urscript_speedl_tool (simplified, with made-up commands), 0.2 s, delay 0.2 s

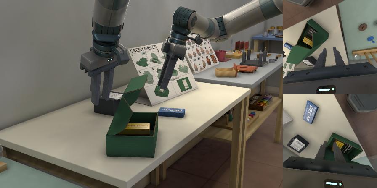R 76 317 1248, -30 95 2, 18 8 -98, 30. L -127 285 974, -16 90 40, -71 17 -68, 30. Base. Camera 1278, 0 27 96, 100 2 0

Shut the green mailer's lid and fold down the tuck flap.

right: speedl(in_tool([-0.093, -0.047, 0.055, 0.00, -0.37, -0.51]), a=5)
right: rq_move(196)
left: speedl(in_tool([0.123, -0.154, -0.004, -0.62, -0.13, 0.11]), a=5)
left: rq_move(196)
set_base([0.000, 0.000, 0.00])
